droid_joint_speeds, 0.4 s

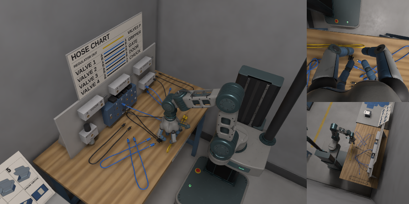R joints 10 76 0 127 1 56 -47, 242 -305 130, -1 4 -100, 77 -64 -3, 38, tips 0 -29 157, 28 0 158, 0 28 158, -29 0 157. Torso joints 580. Base. Camera 967 29 1146, -62 -38 -69, -53 85 1

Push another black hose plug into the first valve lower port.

[0.12, -0.01, 0.65, -0.75, 0.13, 0.70, -0.10, 0.76, 0.000, 0.000, 0.000, 0.000, 0.000, 0.000, 0.000, 0.000, 0.000, 0.000, 0.000, 0.000, 0.000, 0.000, 0.000, 0.000]
